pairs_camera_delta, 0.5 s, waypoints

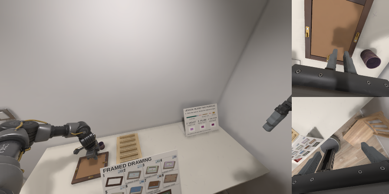R 467 108 312, 0 85 53, 97 13 -21, 110. L -367 439 719, 0 85 53, -23 -52 82, 18. Base. Head 14 32. Camera 821, 0 -85 -53

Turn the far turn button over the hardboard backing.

R: position x=+0 y=+0 z=+0 | L: position x=-61 y=-20 z=+18 | base forward=+0 left=+0 turn_left=+0.0
